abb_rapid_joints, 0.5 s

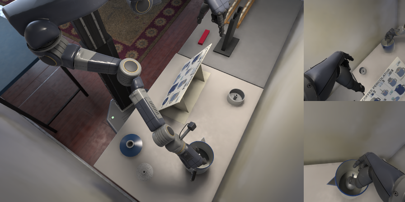R joints -38 67 84 45 -37 -43 -6, 705 11 159, 6 48 -88, 99 -16 -2, 20, tips 15 23 124, 15 71 126, 6 43 74, -9 40 66, -22 40 59. L joints 73 95 -44 110 87 -102 39, 420 300 506, 2 -3 -100, -100 -5 -2, 64, tips 15 7 124, 15 -100 125, 6 -43 74, -10 -40 66, -21 -39 60. Torso joints 652. Base. Camera 761 -195 1028, -42 22 -88, 63 77 -11
T_ROB_R: MoveAbsJ [-37.9,67.2,84.5,44.8,-36.6,-42.8,-6.1], vmax, fine, tool0;
T_ROB_R: g_MoveTo 19.6;
T_ROB_R: Set_thumb [15.0,22.5,124.1];
T_ROB_R: Set_index [15.1,71.2,125.8];
T_ROB_R: Set_middle [6.4,43.0,74.0];
T_ROB_R: Set_ring [-9.5,40.2,65.9];
T_ROB_R: Set_little [-21.7,40.1,58.5];
T_ROB_L: MoveAbsJ [72.7,95.1,-43.9,109.8,86.8,-101.6,38.7], vmax, fine, tool0;
T_ROB_L: g_MoveTo 63.9;
T_ROB_L: Set_thumb [15.2,7.1,124.2];
T_ROB_L: Set_index [15.4,-100.2,125.1];
T_ROB_L: Set_middle [6.0,-43.4,74.1];
T_ROB_L: Set_ring [-9.8,-40.0,66.2];
T_ROB_L: Set_little [-21.5,-39.2,59.7];
Set_torso [652.4];
Set_base [0.0,0.0,0.0];

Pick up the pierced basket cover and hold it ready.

T_ROB_R: MoveAbsJ [-46.2,66.2,88.5,65.8,-34.0,-46.8,-6.0], vmax, fine, tool0;
T_ROB_R: g_MoveTo 19.4;
T_ROB_R: Set_thumb [14.7,22.5,124.1];
T_ROB_R: Set_index [15.0,70.6,125.7];
T_ROB_R: Set_middle [6.4,43.1,74.4];
T_ROB_R: Set_ring [-9.5,39.7,66.3];
T_ROB_R: Set_little [-20.8,39.1,59.3];
T_ROB_L: MoveAbsJ [63.8,101.1,-50.0,105.8,77.5,-104.6,58.9], vmax, fine, tool0;
T_ROB_L: g_MoveTo 28.6;
T_ROB_L: Set_thumb [15.3,-16.9,124.6];
T_ROB_L: Set_index [15.5,-74.6,125.5];
T_ROB_L: Set_middle [6.0,-43.4,74.0];
T_ROB_L: Set_ring [-9.8,-40.1,66.0];
T_ROB_L: Set_little [-21.3,-39.2,59.7];
Set_base [0.1,0.0,0.0];
